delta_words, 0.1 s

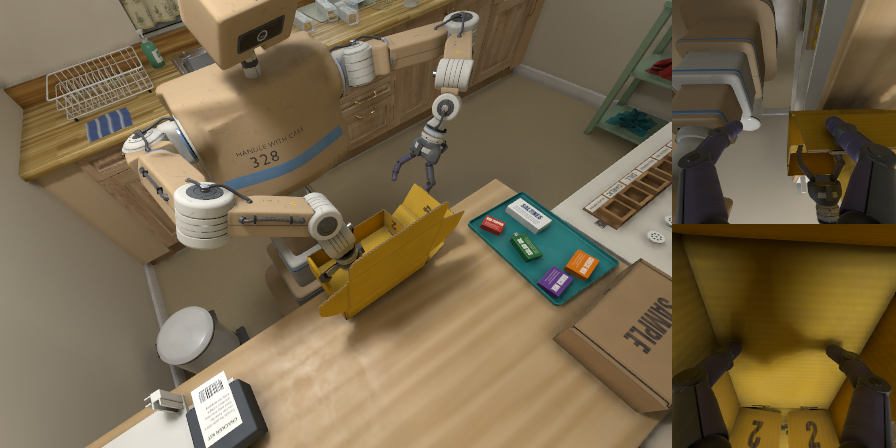R -18 741 380, 19 97 13, -56 0 83, 92, tips 0 -54 146, 0 54 146. L 137 660 616, -39 87 -29, 58 -1 -81, 91, tips 0 54 146, 0 -54 147. Base. Camera 1609, -9 80 60, 99 12 0

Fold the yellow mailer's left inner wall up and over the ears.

R left 1 down 12 tipaway 0 close 1t500499500i500497501 L left 19 up 11 near 28 tipaway 3 ccw 3 tipright 10 open 1t500500500i500499500 B500500500
